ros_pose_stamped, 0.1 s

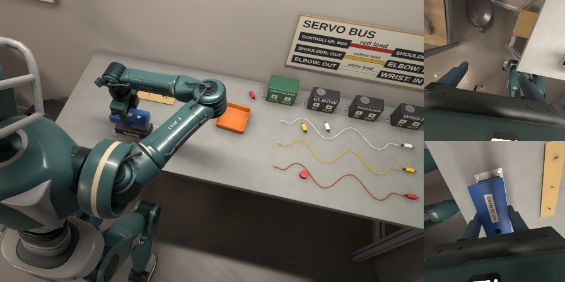R 364 -81 102, -1 1 -100, 100 1 -1, 55. L 332 395 268, 0 0 -100, 0 -100 0, 110. Base. Camera -179 -498 1031, 48 11 -87, 24 -97 1
right_pose: {position: {x: 0.3641, y: -0.0806, z: 0.1017}, orientation: {x: -0.704, y: -0.710, z: -0.001, w: 0.005}}
right_gripper: {position: 0.0553}
left_pose: {position: {x: 0.3324, y: 0.3948, z: 0.2681}, orientation: {x: 1.000, y: 0.000, z: 0.000, w: 0.000}}
left_gripper: {position: 0.1100}
base: {forward: 0.0000, left: 0.0000, turn_left: 0.000}

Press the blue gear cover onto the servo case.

right_pose: {position: {x: 0.3638, y: -0.0796, z: 0.0977}, orientation: {x: -0.703, y: -0.711, z: -0.001, w: 0.004}}
right_gripper: {position: 0.0454}
left_pose: {position: {x: 0.3324, y: 0.3950, z: 0.2681}, orientation: {x: 1.000, y: 0.000, z: 0.000, w: 0.000}}
